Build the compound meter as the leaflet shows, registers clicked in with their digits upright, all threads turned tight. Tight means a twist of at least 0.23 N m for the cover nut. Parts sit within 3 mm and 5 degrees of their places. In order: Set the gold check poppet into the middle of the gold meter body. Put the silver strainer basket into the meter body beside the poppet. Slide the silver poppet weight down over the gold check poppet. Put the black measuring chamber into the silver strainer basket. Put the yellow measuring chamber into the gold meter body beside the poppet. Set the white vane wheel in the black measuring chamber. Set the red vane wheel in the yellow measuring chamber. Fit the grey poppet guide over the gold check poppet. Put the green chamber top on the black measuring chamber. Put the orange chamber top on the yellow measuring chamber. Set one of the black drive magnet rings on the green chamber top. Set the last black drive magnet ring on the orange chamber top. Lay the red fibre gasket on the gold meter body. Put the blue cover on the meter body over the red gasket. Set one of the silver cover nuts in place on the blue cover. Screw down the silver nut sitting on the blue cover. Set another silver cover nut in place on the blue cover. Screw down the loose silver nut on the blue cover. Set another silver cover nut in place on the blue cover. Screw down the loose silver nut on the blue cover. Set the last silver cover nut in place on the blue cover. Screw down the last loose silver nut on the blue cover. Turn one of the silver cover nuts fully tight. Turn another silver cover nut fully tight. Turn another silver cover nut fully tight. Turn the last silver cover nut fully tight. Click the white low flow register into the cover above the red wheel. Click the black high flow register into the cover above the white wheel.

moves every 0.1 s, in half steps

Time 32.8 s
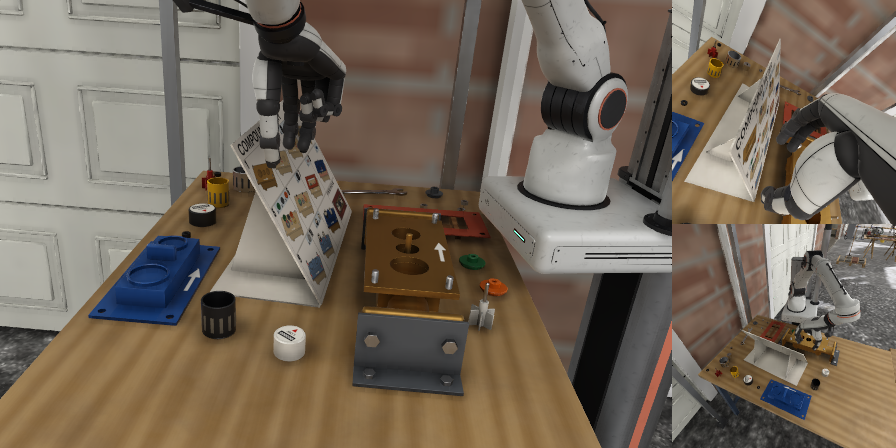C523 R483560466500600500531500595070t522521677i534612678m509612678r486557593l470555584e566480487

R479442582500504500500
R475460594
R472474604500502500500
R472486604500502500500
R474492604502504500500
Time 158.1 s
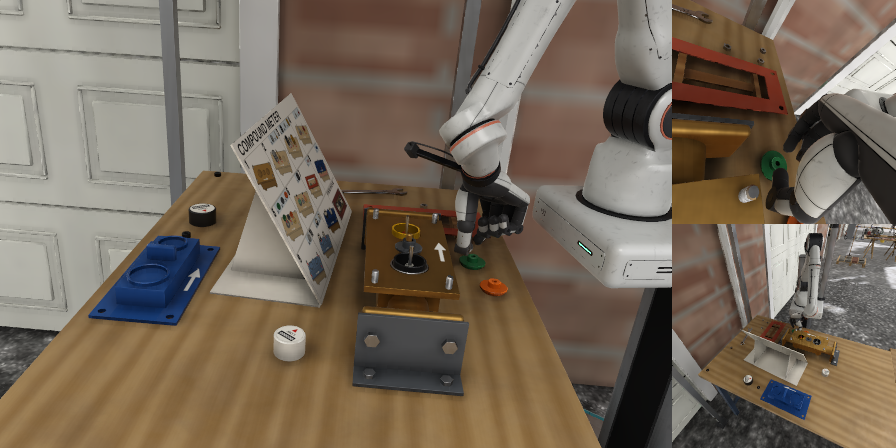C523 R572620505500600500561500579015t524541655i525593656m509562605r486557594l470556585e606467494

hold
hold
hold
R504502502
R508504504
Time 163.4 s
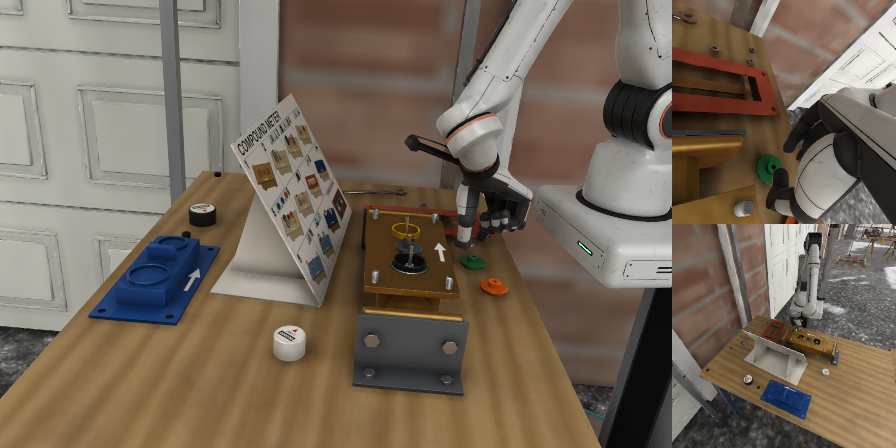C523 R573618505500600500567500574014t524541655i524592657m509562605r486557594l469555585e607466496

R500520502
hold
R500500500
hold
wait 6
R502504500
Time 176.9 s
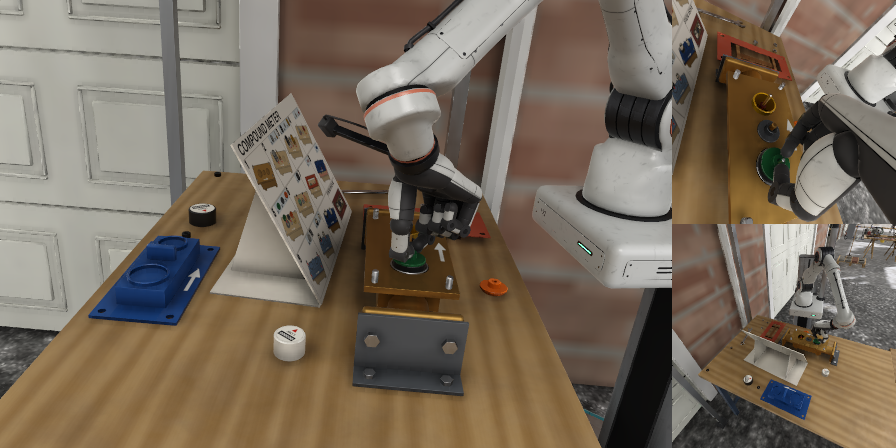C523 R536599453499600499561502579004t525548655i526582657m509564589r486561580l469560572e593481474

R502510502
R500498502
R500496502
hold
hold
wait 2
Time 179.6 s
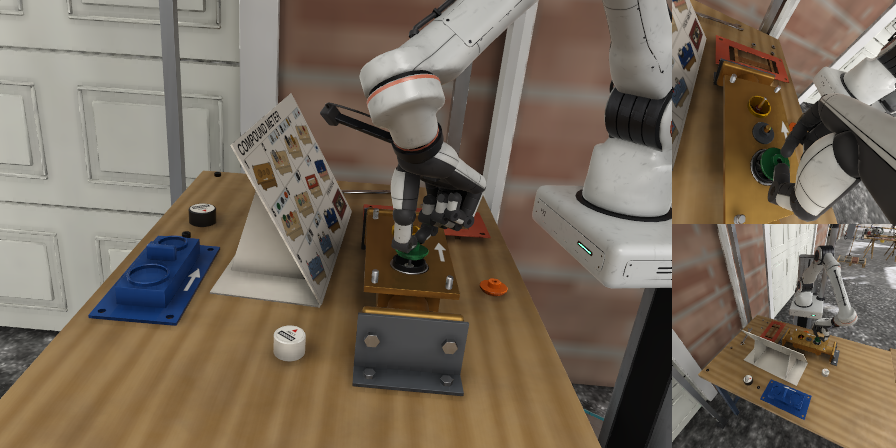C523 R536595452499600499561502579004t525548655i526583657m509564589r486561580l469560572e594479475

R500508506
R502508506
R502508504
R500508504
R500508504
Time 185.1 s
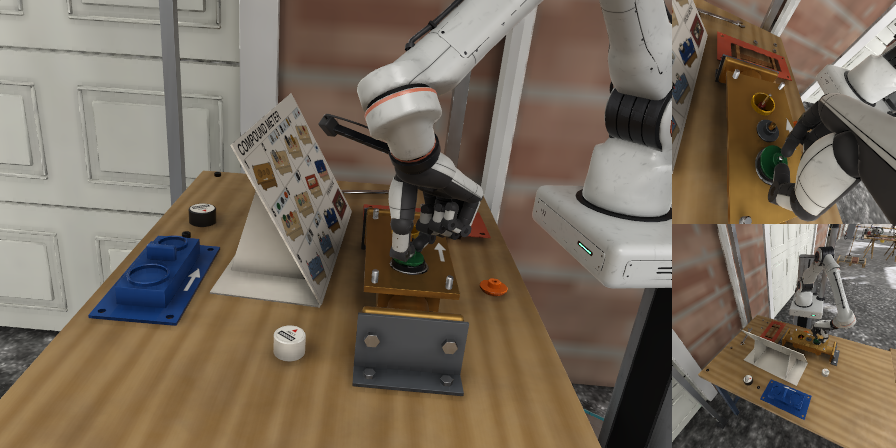C523 R535598453499600499561502579004t525548655i526582656m509564589r486561580l469560572e593480475

R500472502
R504472502
R502474502
R502474502
R502484502
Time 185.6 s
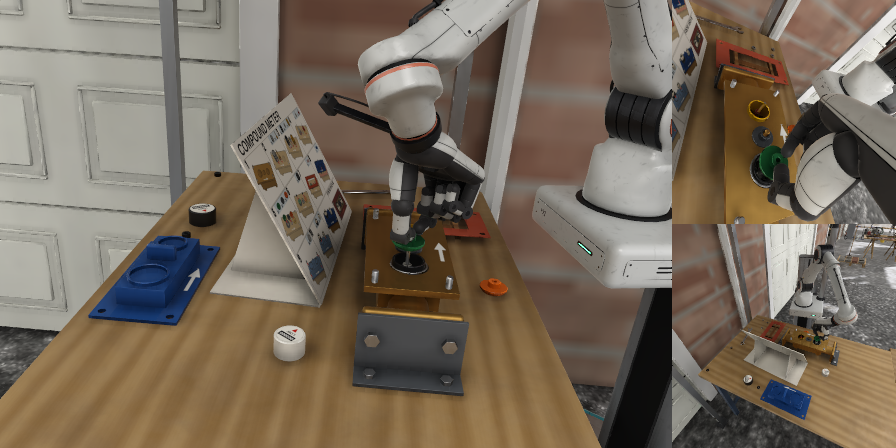C523 R535591453499600499561502579004t525548655i526582656m509564589r486561580l469560572e595478476

hold
hold
hold
R502496502498500498500
R504494500496500496500
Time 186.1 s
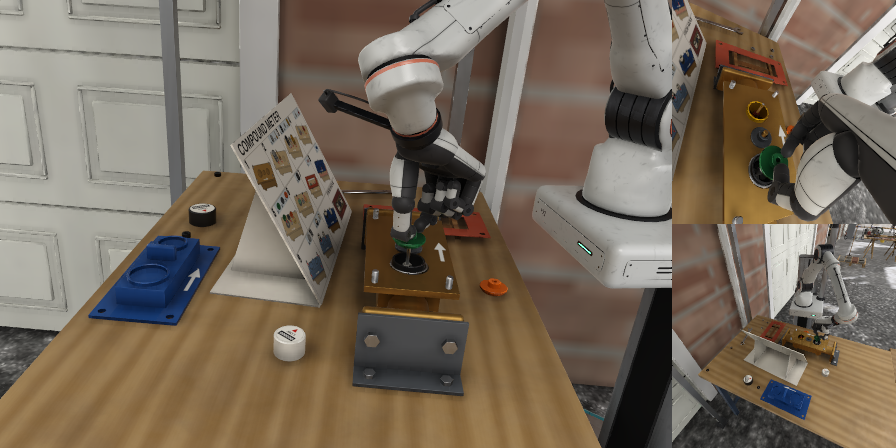C523 R535591452499600498561502579004t525548655i526582656m509564589r486561580l469560572e595478476

R504494500494500496500
R504494500494500496500
R502494502496500498500
hold
R502498502
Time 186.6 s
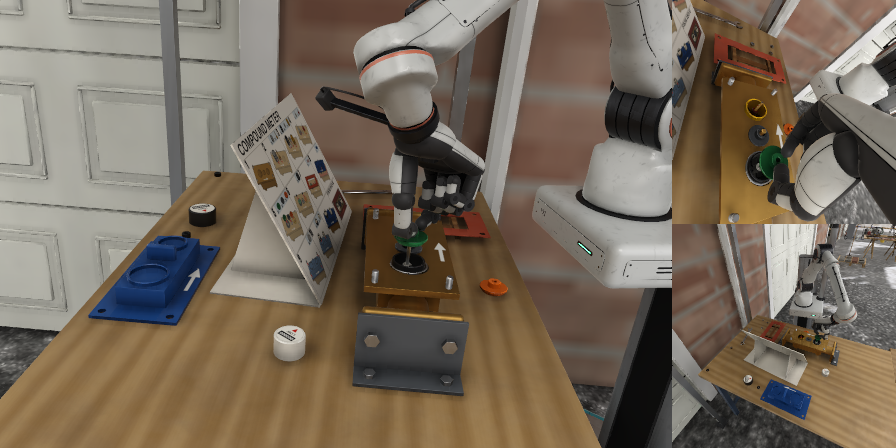C523 R536590452502600494561503579004t525548655i526582656m509564589r486561580l469560572e595478477

hold
Rt500505498i500496499
hold
hold
R502496502
hold
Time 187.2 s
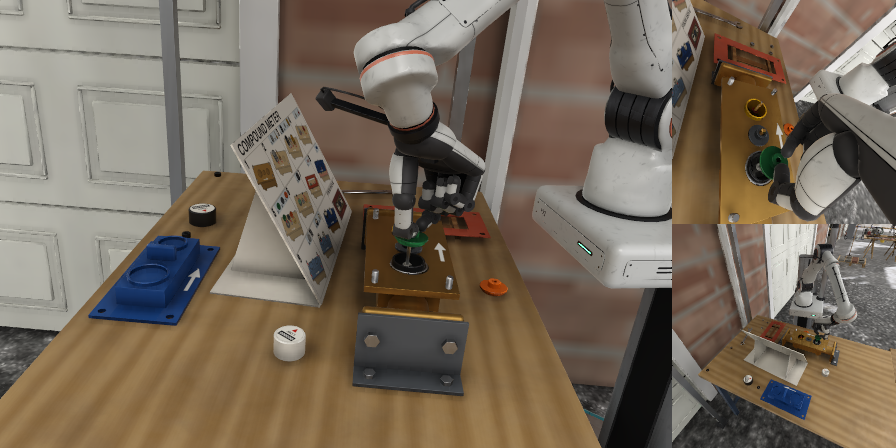C523 R536590452502600494561503579003t524548655i526582657m509564589r486561580l469560572e595478477

R504498502
R504502504
R502506504
R500508502
R502508502
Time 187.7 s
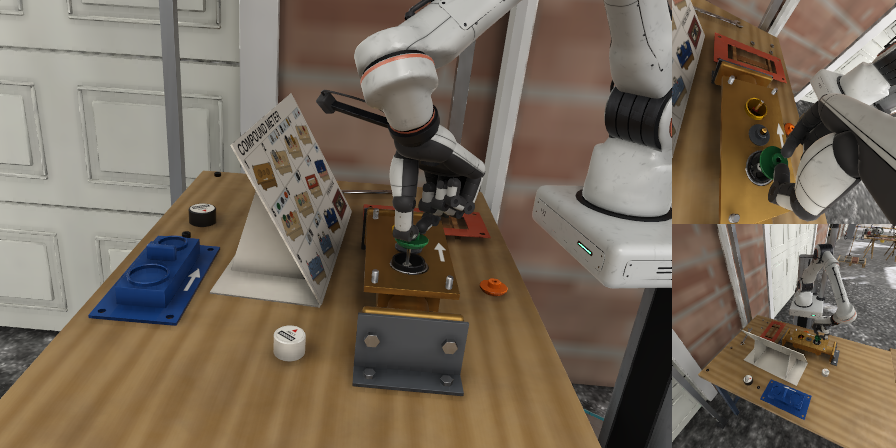C523 R536591452502600494561503579003t524548655i526582657m509564589r486561580l469560572e595478477

R502508502
R502508502
R502508504
R502508504
R502508504
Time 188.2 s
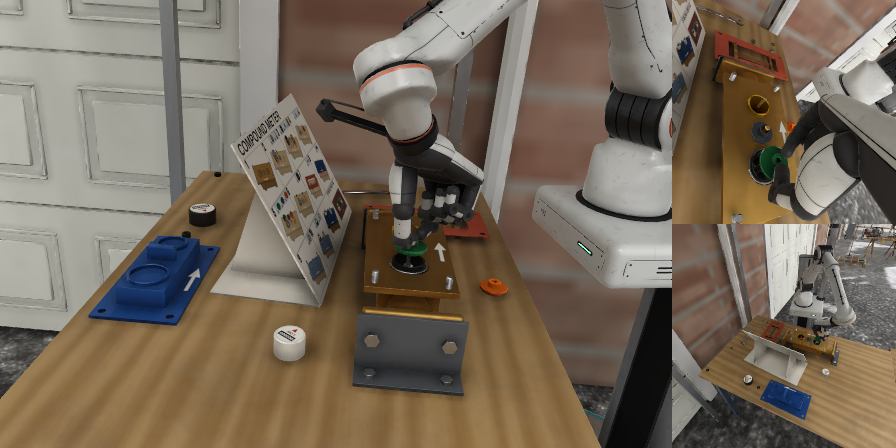C523 R536593452502600495561503579003t524548655i526582657m509564589r486561580l469560572e594479476

R502508502
R502508502
R502508502
R502508504
R502508504
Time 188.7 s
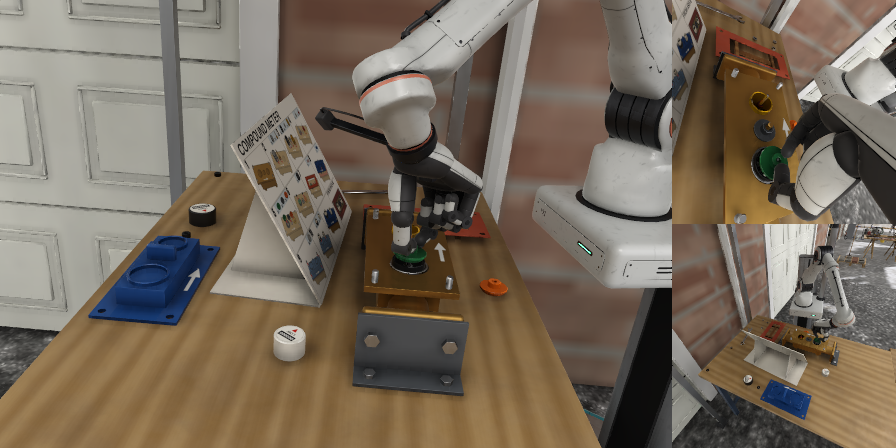C523 R536597452502600495561503579003t524548655i526582657m509564589r486561580l469560572e593480476

R502508502
R502508502
R502508502
hold
hold
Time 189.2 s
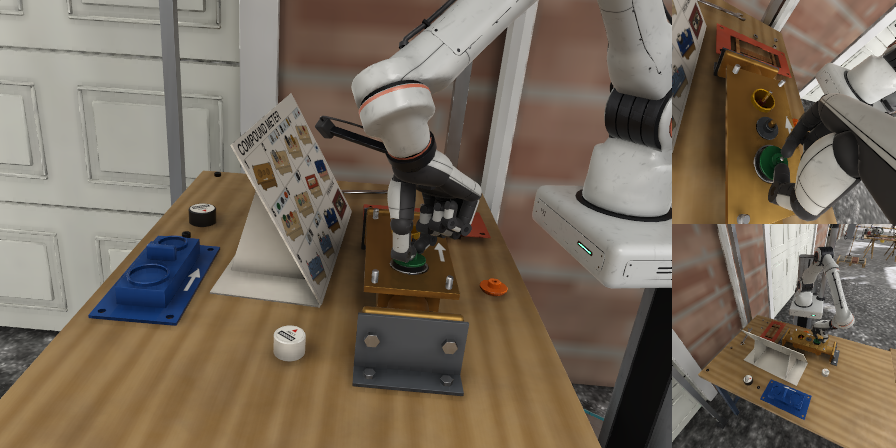C523 R536599452502600495561503579003t524548655i526582657m509564589r486561580l469560572e592480475

hold
Rt500502499i500498499
Rt500499500i500499500
Ri500501500
Rt500498500i500502500
Rt500497500i499504500m500500501r500500501l500500501
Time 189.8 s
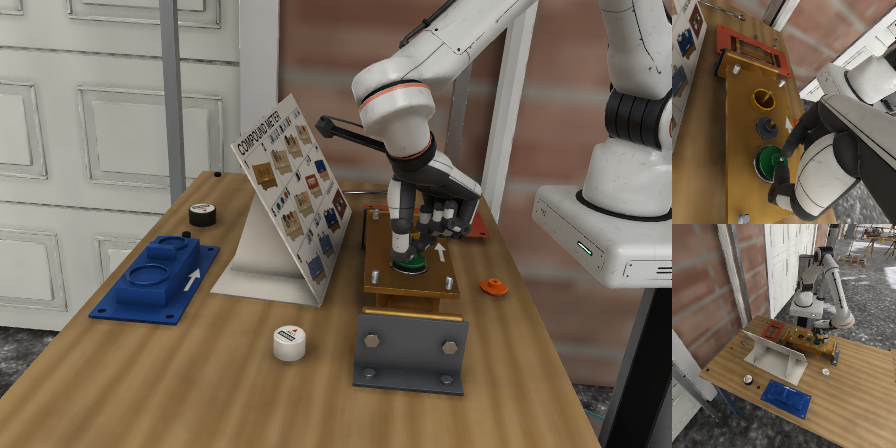C523 R536599452502600494561503579004t524548655i526582657m509564589r486561580l469560572e592480475

Rt500495500i499507500m500499507r500500504l500499502
Rt500497500m500497510r500496508l501497507
Rm500498511r500498505l501498505
Rm499500508r500496506l501498507
Rm499501506r500497505l501499506
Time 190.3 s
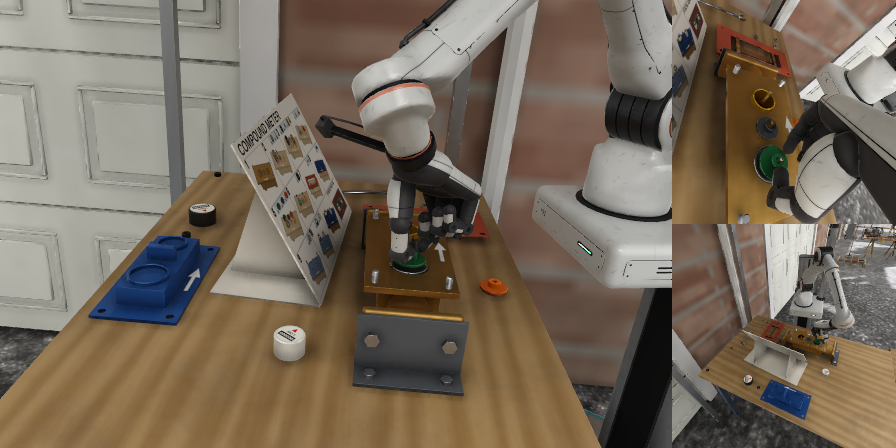C523 R536599452502600494561503579011t524543655i525590657m509561601r486558587l469557579e592480475

R502486502r500498505
R502466502
R504450500m500500502r500501502l500500502
R510444498504500502500r500501502
R516452492508500504500
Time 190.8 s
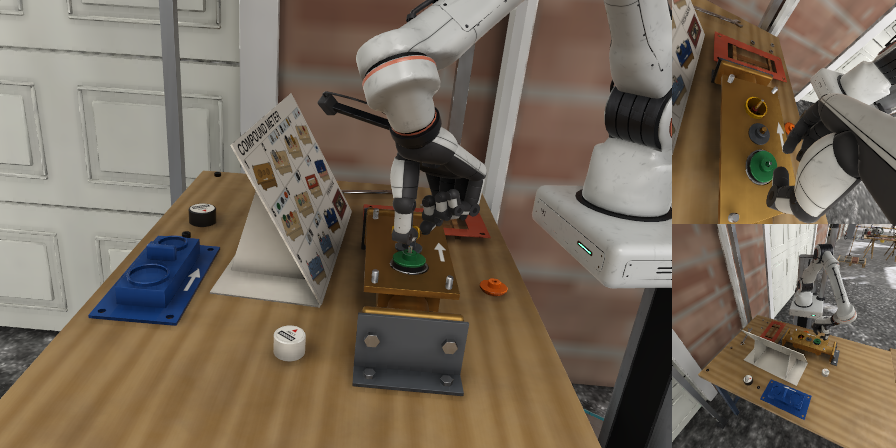C523 R536591451502600494561503579011t524543655i525590657m509562605r486556592l470556584e596477477

R522474486508500502500
R518490488506500502500
R510498496
hold
hold
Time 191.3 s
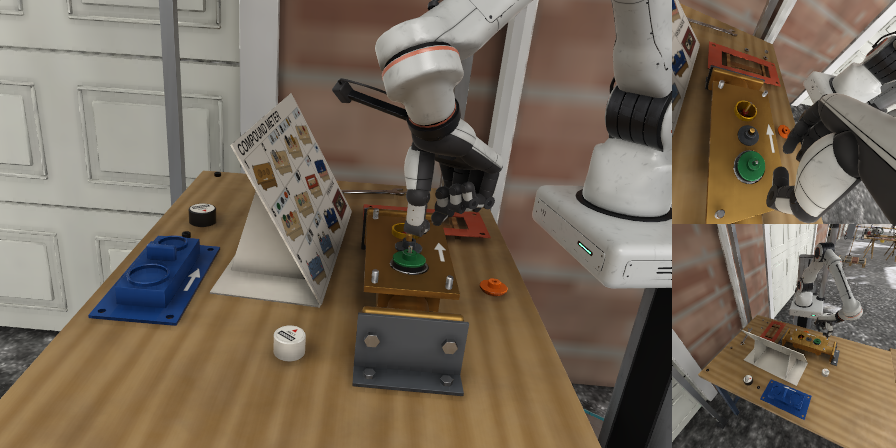C523 R540586449499600500561501579011t524543655i525590657m509562605r486557593l469556585e598476476

hold
R516488516t500498500i500502500
R534480531
R555482549500500500500
R569492559
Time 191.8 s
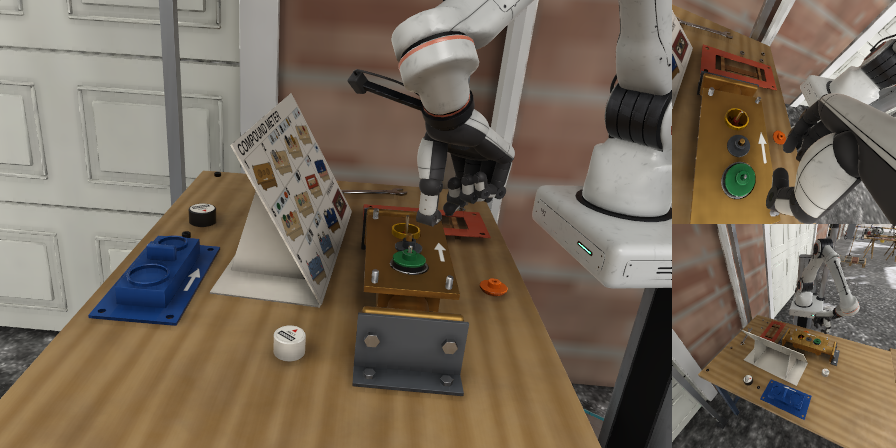C523 R546584455499600499561501579014t524542655i525592657m509562606r486557593l469556585e604471481

R577504565
R579512567
R575526567
R569540561
R563556555
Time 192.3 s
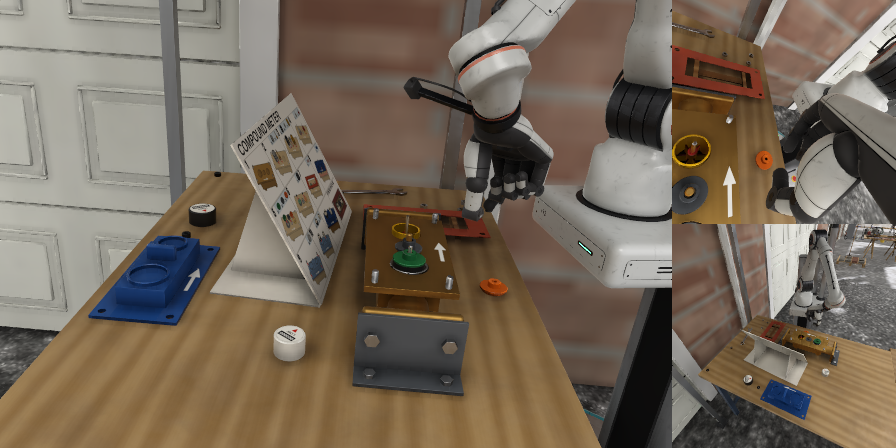C523 R566590472499600499561501579014t524542655i525592657m509562606r486557593l469556585e618463492

R555570547
R541580535
R528584526
R518580516500498498500
R510566508
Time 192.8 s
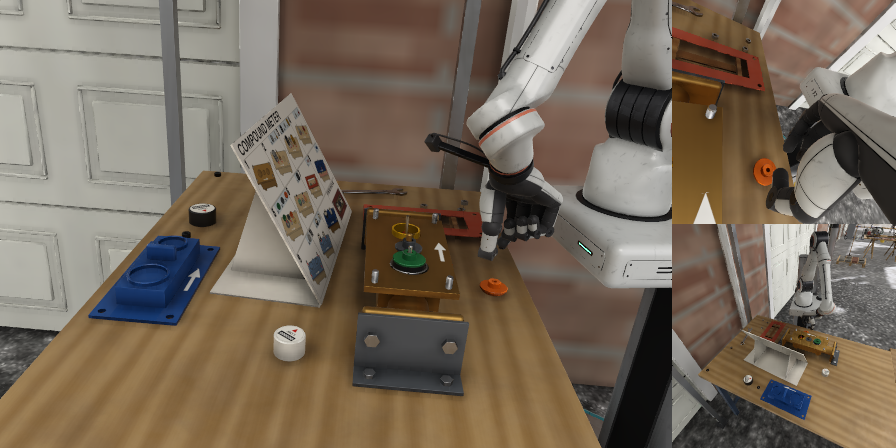C523 R576609480500600500561500579014t524542655i525592657m509562606r486557593l469556585e613466488

R506552506
R502536504
R500516502
R500502502
hold
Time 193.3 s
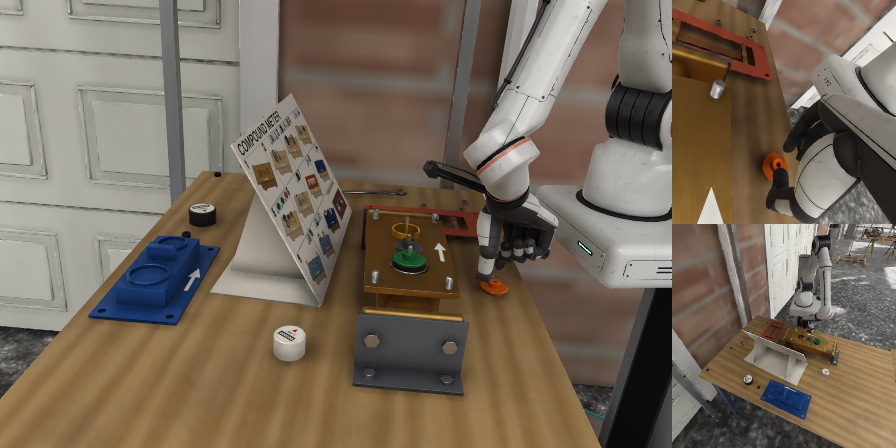C523 R577620481500600500561500580014t524542655i525592657m509562606r486557593l469556585e607469484

hold
hold
hold
R500500500
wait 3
R502500502
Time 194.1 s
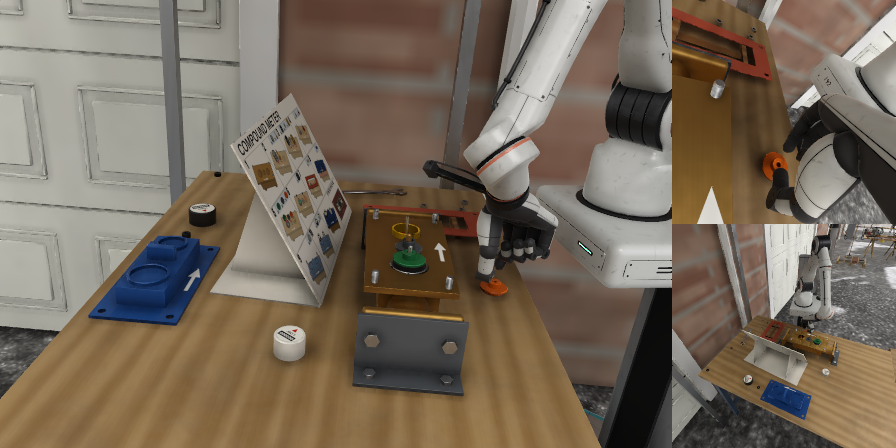C523 R577620481500600500560500580014t524542655i525592657m509562606r486557593l469556585e607469484

R506504500
R508508500
R506508502
R502508502
R500510502
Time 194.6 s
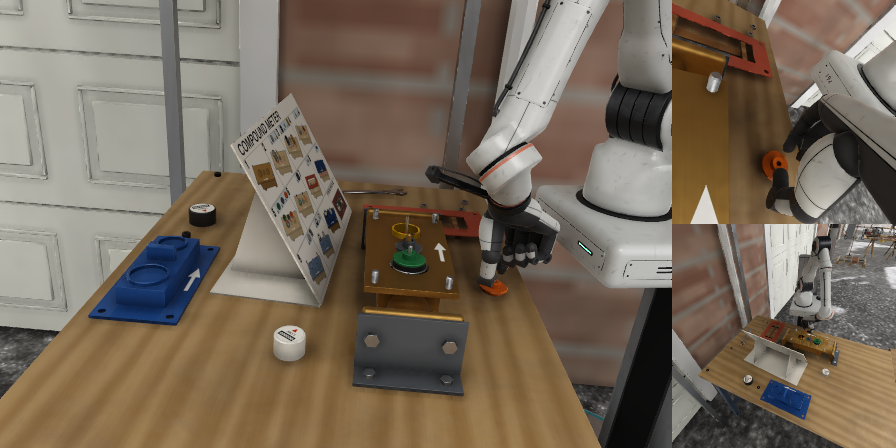C523 R578623481500600500561500580014t524542655i525592657m509562606r486557593l469556585e606470483

R500510500
R502510502
R502510502
R500510502
R500510502
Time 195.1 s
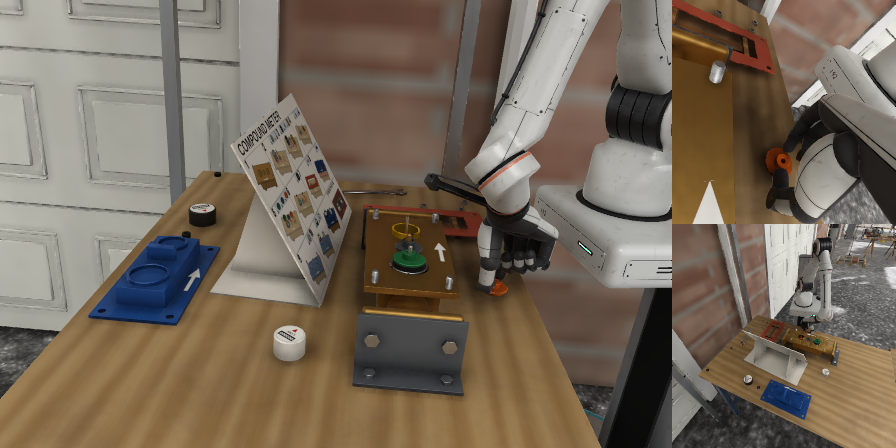C523 R578626481500600500561500580014t524542655i525592657m509562606r486557593l469556585e604471481

R500510502
R502510502
R500510502
R500498502
Ri499500501
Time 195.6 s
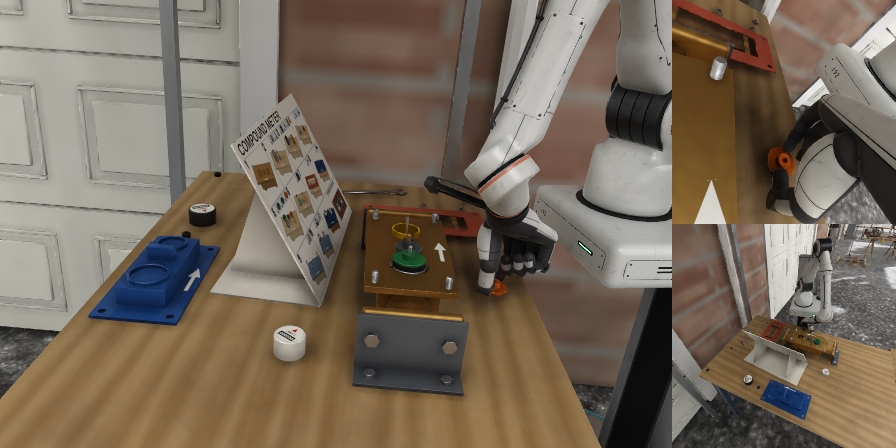C523 R578626481500600500561500580015t524541655i525592657m509562606r486557593l469556585e603472480

hold
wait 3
Rt500505499i500495500
hold
hold
Rt500503500i500495500
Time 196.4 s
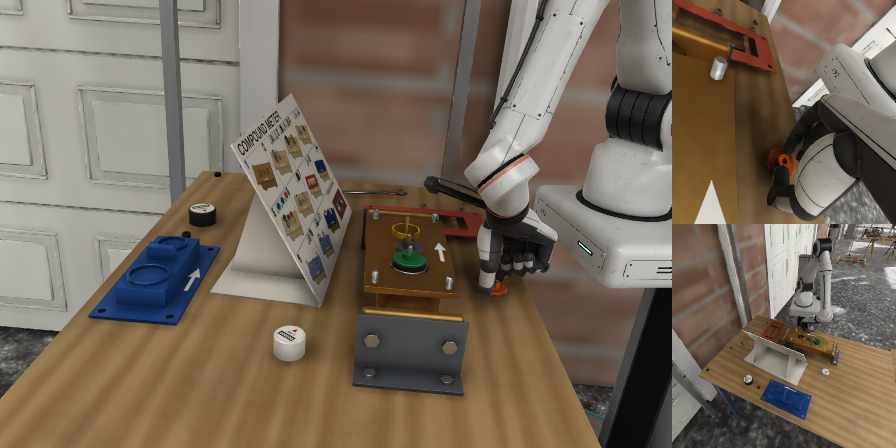C523 R578627481500600500561500580008t524545654i525588656m509562605r486557593l469556585e603472480

Rt500498500
R500500500t500497500i500495500
Rt500499500i500499500
Rt500503499i500498499m500500498r500500499l501500498
Rt501505498i501497498m500499495r500500496l501500496
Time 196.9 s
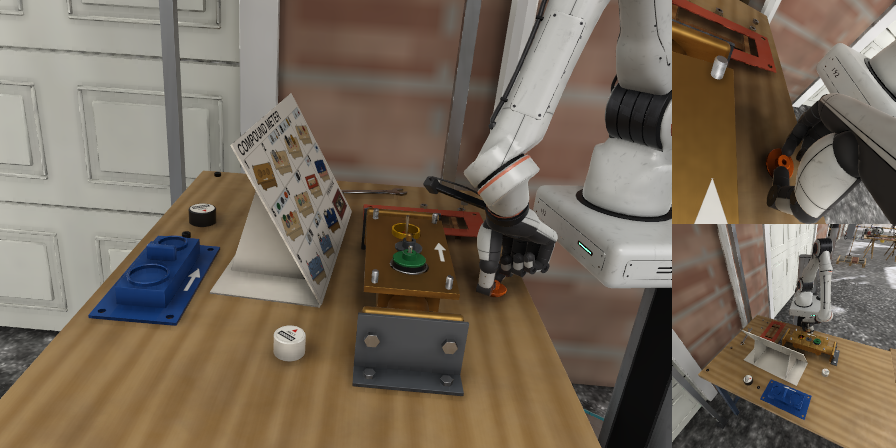C523 R578627481500600500561500580008t524544655i525584657m509562605r486557593l469556585e603472480

R502502502
Rt501505499i501496499m500500495r500500496l501501496
Rm500500495r500500496l501501496
Rr500500496
Rm500500496r500501496l500501497
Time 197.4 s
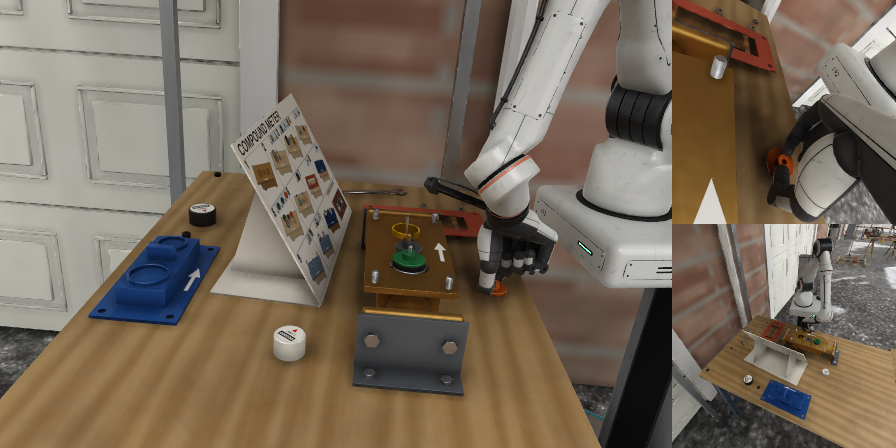C523 R578627481500600500561500580005t525546654i526583656m509561597r486557587l470557578e603472480

Rm500500496r499501496l500501497
hold
Rm500500496r499501496l500501497
hold
Rm500501497r500502498l500501497
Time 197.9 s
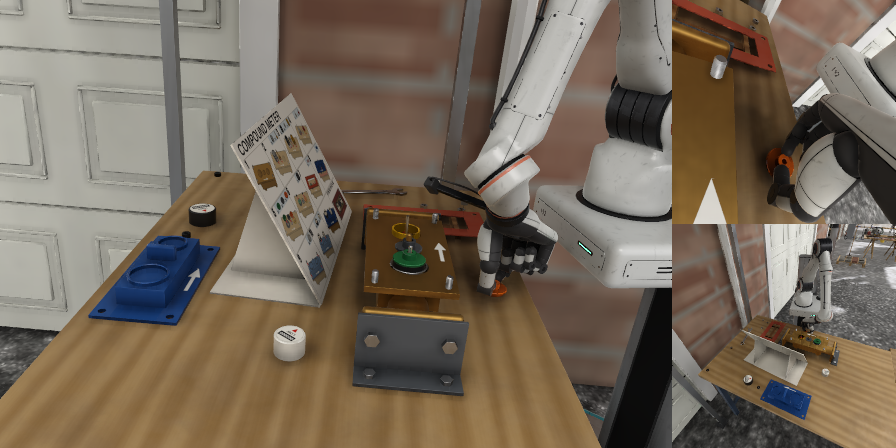C523 R578627481500600500561500580005t525546654i526583656m509561591r486558581l469559574e603472480

R500500502
Rm500502499r500502499
hold
Rm500502499r499502499
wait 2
R502496502
R502490502
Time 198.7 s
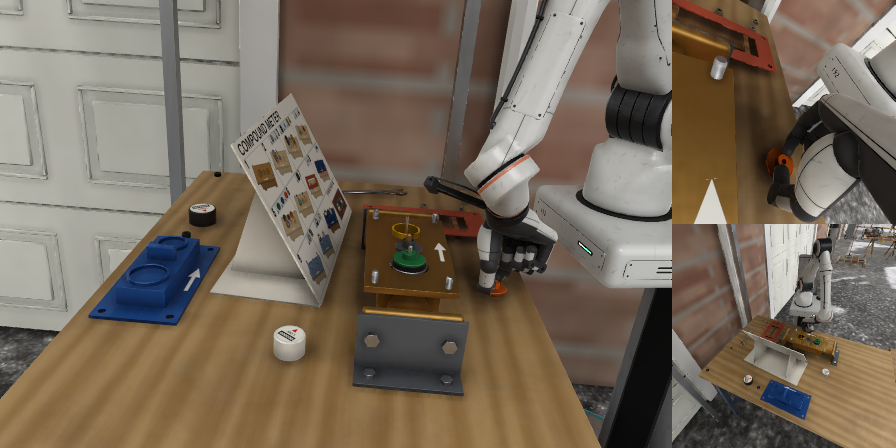C523 R578626481500600500561500580006t525546654i526584657m509564589r485561580l469559572e603472481

R500476502t500505499i500495498
R498458502
R496434502
R490414502500498500500
R480406502502496500500
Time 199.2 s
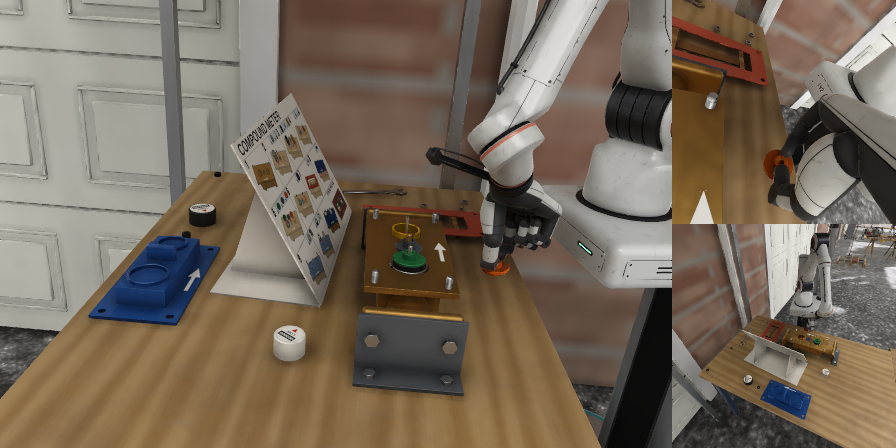C523 R577612481500600499560501580005t524547655i526582656m509564589r485561580l469559572e613466488

R468410502502496500500
R452416503502496500500
R438426505
R424442505502496500500
R412458507502496500500
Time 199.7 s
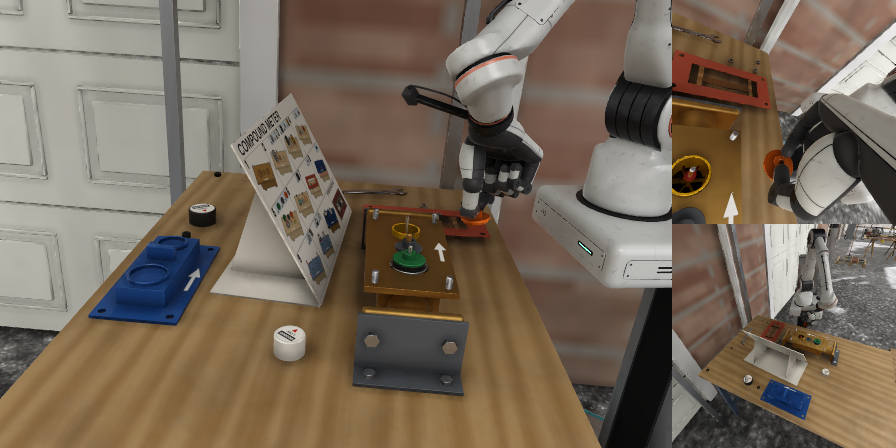C523 R565592481500600499557501582005t524547655i526582656m509564589r485561580l469559572e618463494

R408474507502496500500
R408488507
R418500505502498502500
R432506505500498502500
R452512505t501505498
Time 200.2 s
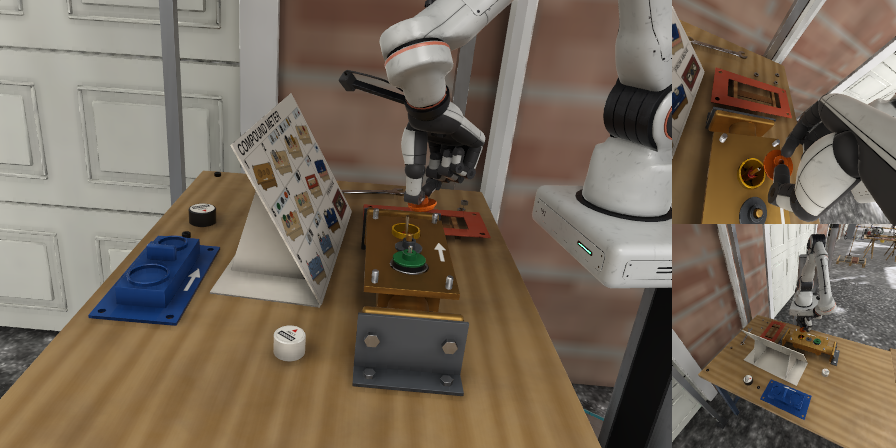C523 R540588483501600500555499584005t524547655i526582656m509564589r485561580l469559572e605468490

R472516504500498504500
R488510502
R498502502
hold
hold
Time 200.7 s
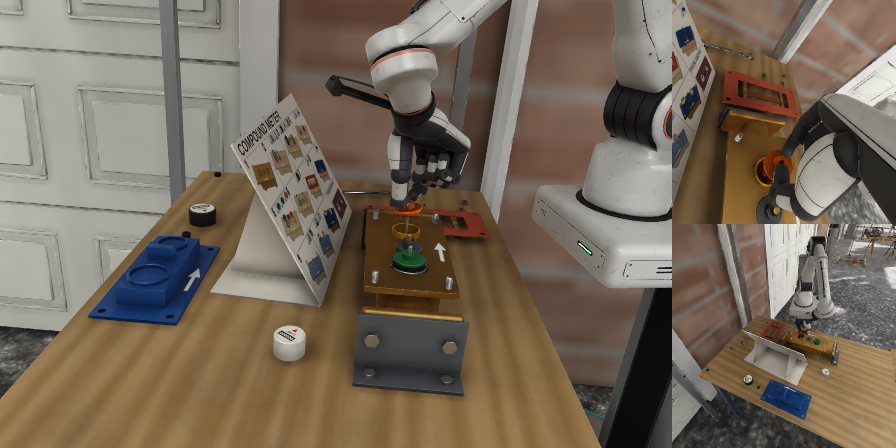C523 R536590483500600500554500584005t524547655i526582656m509564589r485561580l469559572e602470489

R502498500502500504500
R504498500506500506500
R504498500506500506500
R504500500506500506500
R504500500506500506500
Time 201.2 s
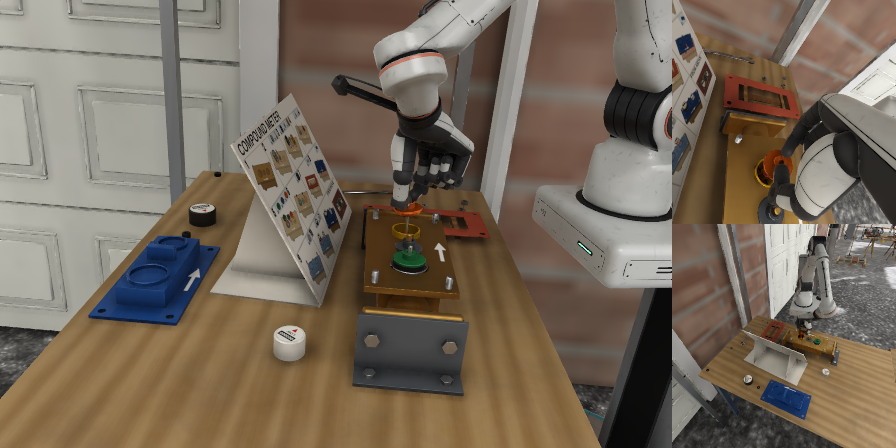C523 R536590483496600504554499584005t524547655i526582656m509564589r485561580l469559572e603470488

R504498498506500506500
R504498500506500506500
R504498500506500506500
R504498500506500506500
R504498500506500506500
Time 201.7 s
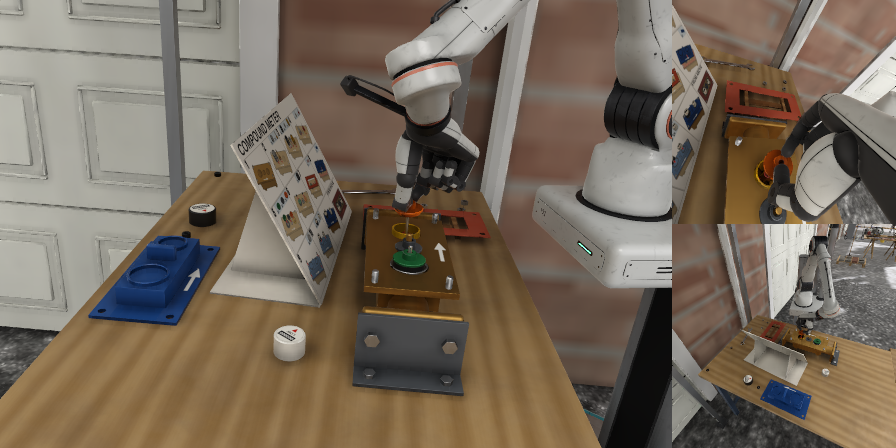C523 R537590483490599511554497584005t524547655i526582656m509564589r485561580l469559572e604470487

R502500502504500504500
hold
hold
hold
R502496502
R504494502498500504500
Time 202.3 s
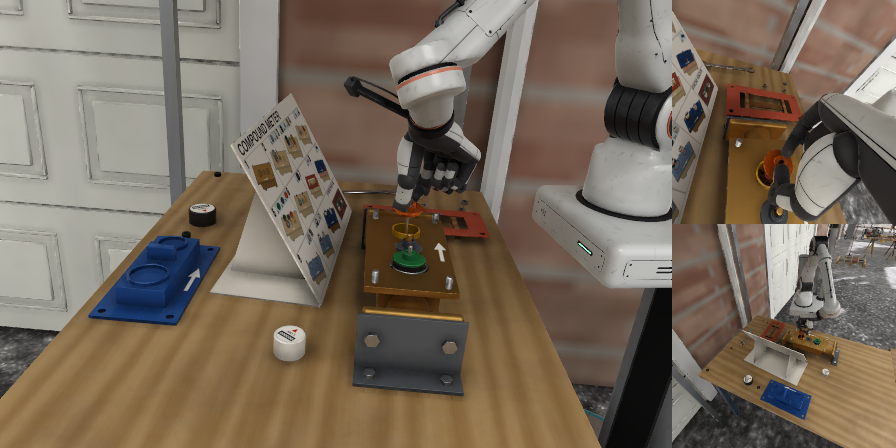C523 R537590483488599513554496584005t524547655i526582656m509564589r485561580l469559572e604470487

hold
R504500502498500502500
R502506502
R502508502
R502508502
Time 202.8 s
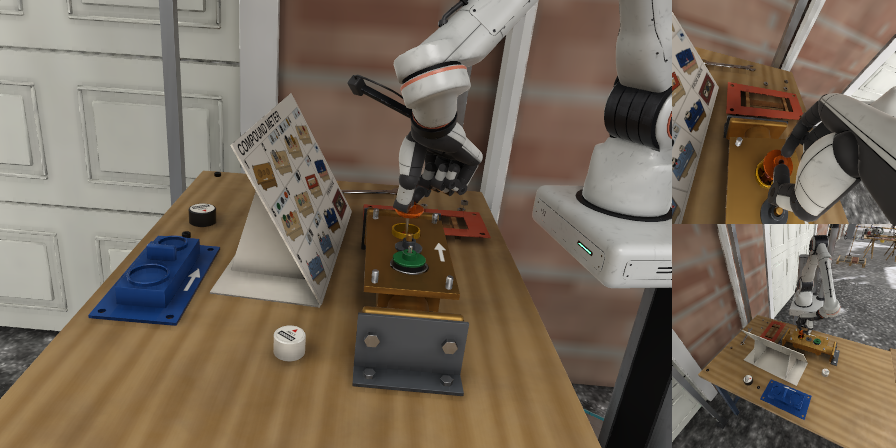C523 R537591483486598511554498584005t524547655i526582656m509564589r485561580l469559572e605469487

R500508502
R500508502
R500508502
R502508502
R502508502
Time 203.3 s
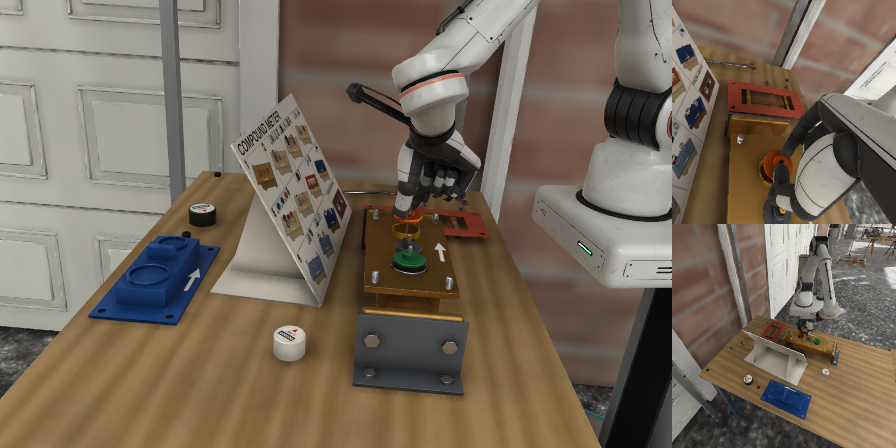C523 R537593483486598511554498584005t524547655i526582656m509564589r485561580l469559572e604470486

R502510502
R502510502
R500508502
R500508500
R502508502
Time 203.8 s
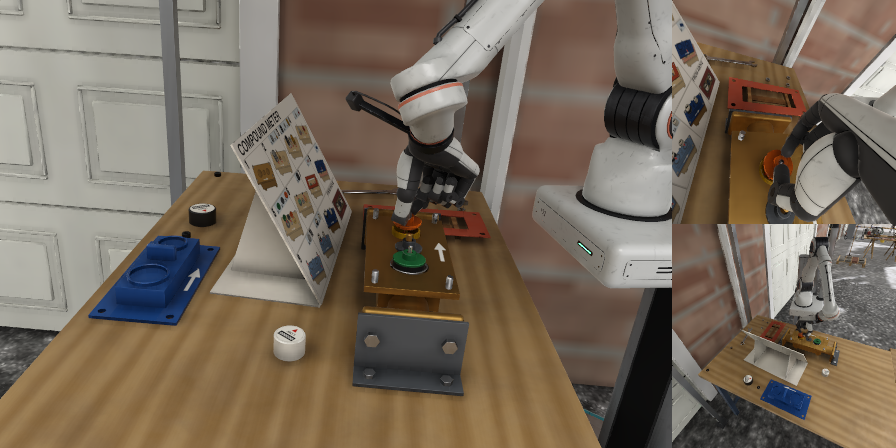C523 R537597483486598511554498584005t524547655i526583656m509564589r485561580l469559572e602471485

R502508502t501506497i501496499
R502508502
R500508502
R500506502
R502502502
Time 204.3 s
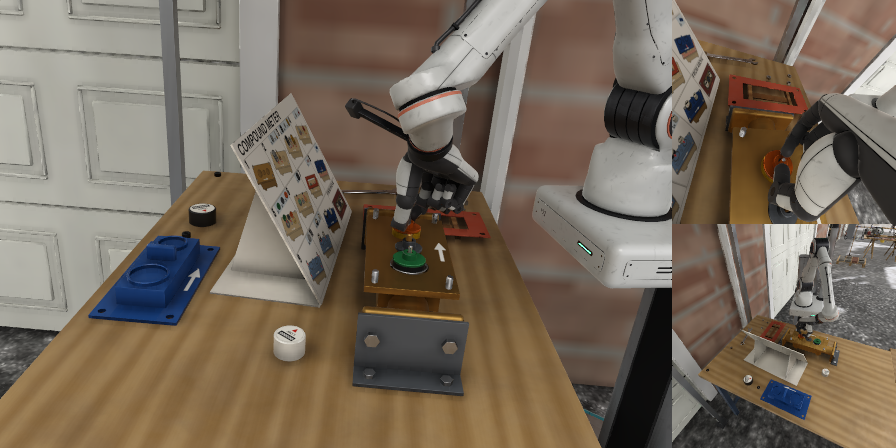C523 R537599483486598511554498584005t525548654i526583657m509564589r485561580l469559572e601472485

hold
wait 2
Rt500502499i500498499
Rt500501500i500499500
Rt500499500i500501500
Rt500498500i500502500
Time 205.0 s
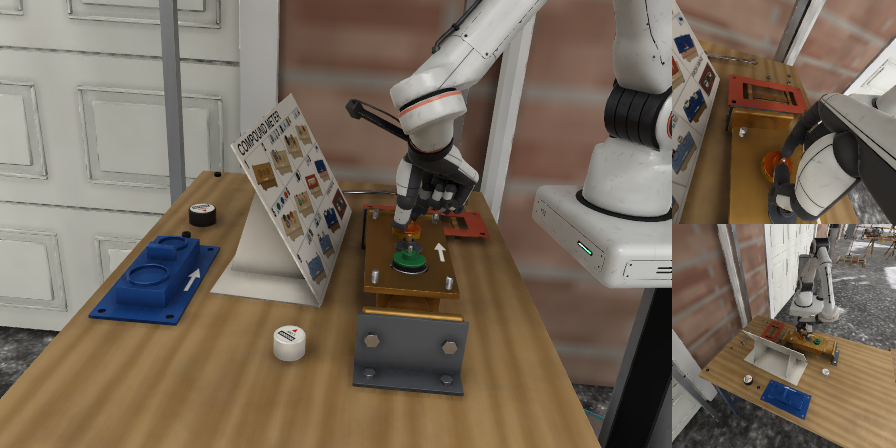C523 R537599483486598511554498584005t524548655i526583657m509564589r485561580l469559572e601472485

Rt500497500i500503500
Rt500494500i499507500m500498505r500499502l500499502
Rt500496500m500499508r500499505l501497508
Rt500498500i499504499m500500510r500498505l501498505
Rm500500509r500498509l502497505
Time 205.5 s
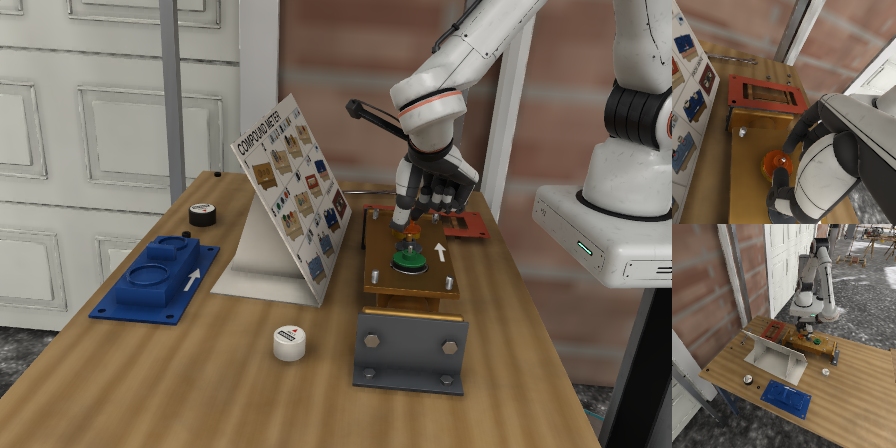C523 R537599483486598511554498584013t524542655i525590657m509563596r486559584l469557578e601472485

Rm500499507r500499505l501498504
R502488502m500498505r500501505l501498504
R502468502m500500503r500500503
R502452500496500496500m500500502r500500503l501500502
R504446500490500488500l500501502
